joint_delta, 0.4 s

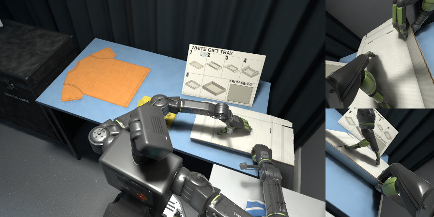R joints 55 112 -67 125 98 -17 -5, 399 -405 835, 35 11 -93, 89 27 37, 0, tips 15 40 124, 20 53 125, 4 52 125, -13 51 121, -27 50 109. L joints 90 -20 -87 52 -105 58 -159, 488 -277 806, 1 1 -100, -58 81 0, 96, tips 15 36 106, 20 -131 107, 4 -147 109, -13 -131 104, -31 -125 83. Torso joints 232. Base. Camera -324 -269 1892, 56 29 -78, 48 -88 1

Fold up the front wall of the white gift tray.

R474557495561348541674500t502520492i500490496m500495497r501498499l500500500 L494521507536514497468500t500500500i500500500m500500500r500500500l500500500 B500500500
